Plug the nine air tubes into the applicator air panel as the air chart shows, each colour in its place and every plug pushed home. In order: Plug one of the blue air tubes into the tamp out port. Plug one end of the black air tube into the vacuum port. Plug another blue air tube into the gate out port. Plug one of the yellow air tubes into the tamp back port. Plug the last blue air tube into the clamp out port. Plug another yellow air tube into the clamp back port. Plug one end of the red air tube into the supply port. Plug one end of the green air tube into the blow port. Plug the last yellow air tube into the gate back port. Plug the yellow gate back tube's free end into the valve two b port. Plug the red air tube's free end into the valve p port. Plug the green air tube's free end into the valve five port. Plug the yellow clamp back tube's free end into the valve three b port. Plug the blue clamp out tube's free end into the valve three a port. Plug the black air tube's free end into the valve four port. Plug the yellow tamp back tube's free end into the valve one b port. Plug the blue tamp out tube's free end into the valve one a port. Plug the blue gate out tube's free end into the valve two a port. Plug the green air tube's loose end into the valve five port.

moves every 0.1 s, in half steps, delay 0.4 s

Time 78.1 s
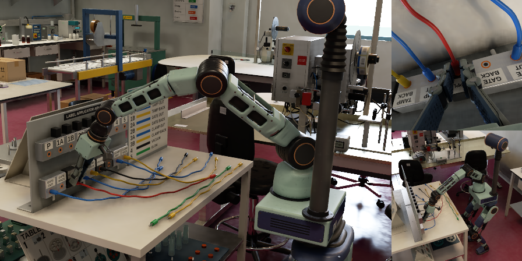C515 R404651646458588523452500412013e513554609

R508480492499494502500
R524464488500486500500
R550462476501470498500
R571472468499456498500
R581482460498448499500
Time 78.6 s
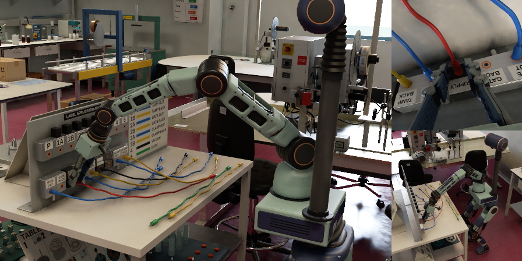C515 R405650645458588523452500412030e513554609

R586492459501446498500
R586500457501444498500
R584502457499444498500
R586506457499444498500
R586510457499444498500
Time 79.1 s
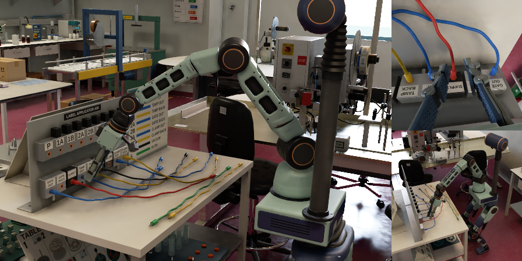C515 R419642638453588509480500402030e528538617

R586510457499444496500
R586510459499444496500
R586514457499444498500
R586518459499446498500
R586528459499444498500
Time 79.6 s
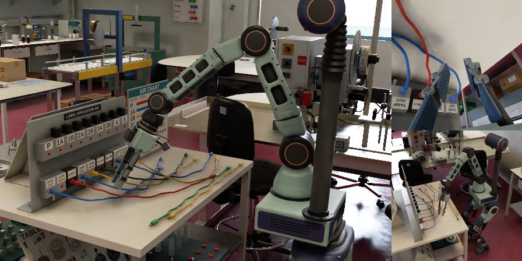C515 R444643625455588483536501407030e545529631

R581536460499448498500e499502512
R565538468499458498500e491504510
R546530477499470498500
R525518490499484498500
hold
